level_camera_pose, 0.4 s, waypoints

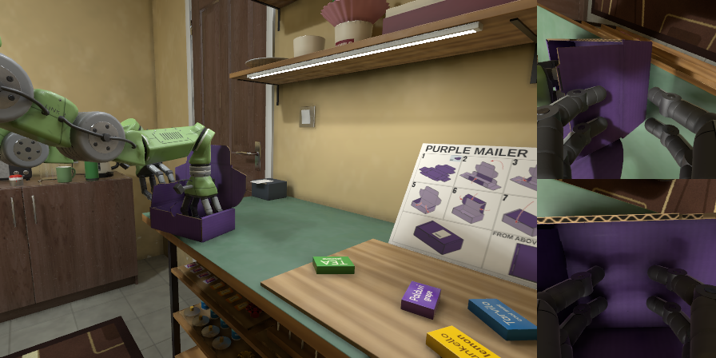R -194 279 862, 0 100 1, -84 0 55, 43, tips 19 -29 147, 18 29 146, -18 29 146, -18 -29 146. L -339 205 956, 53 77 -35, -65 63 43, 41, tips 19 29 147, 18 -28 147, -18 -28 147, -18 29 147. Base. Camera 1136, 0 16 99, 100 -1 0
R451570466500600501416500555043t500500500i500500500m500500500r500500500 L415551489553577465435563543041t500500500i500500500m500500500r500500500 B500500500

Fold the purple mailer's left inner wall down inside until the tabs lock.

R451572465500600500417499555046i500504502m500500499r500497501 L423555484543586471429552547042i500499500m500499500r500501500
